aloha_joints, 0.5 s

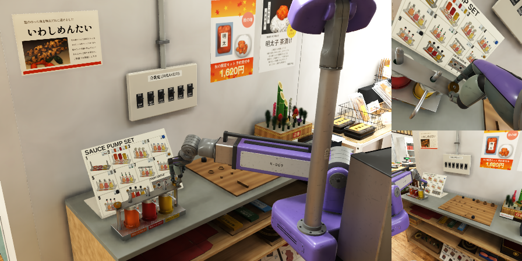R joints -48 92 50 -25 -64 46, 507 430 142, -1 1 -100, 99 14 -1, 5, tips 15 29 121, 17 66 123, 7 32 73, -8 28 67, -17 31 58. Torso joints 630. Base. Camera -859 898 925, 86 -35 -36, -38 -92 0
[-0.845, 1.597, 0.050, -0.434, -1.121, 0.809, 0.05, 0.015, 0.029, 0.121, 0.017, 0.066, 0.123, 0.007, 0.032, 0.073, -0.008, 0.028, 0.067, -0.017, 0.031, 0.058, 0.630, 0.000, 0.000, 0.000]

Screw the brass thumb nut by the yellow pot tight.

[-0.931, 1.592, 0.146, -0.631, -1.727, 1.734, 0.00, 0.020, 0.051, 0.113, 0.020, 0.043, 0.116, 0.007, 0.033, 0.070, -0.008, 0.028, 0.063, -0.017, 0.031, 0.057, 0.630, 0.000, 0.000, 0.000]
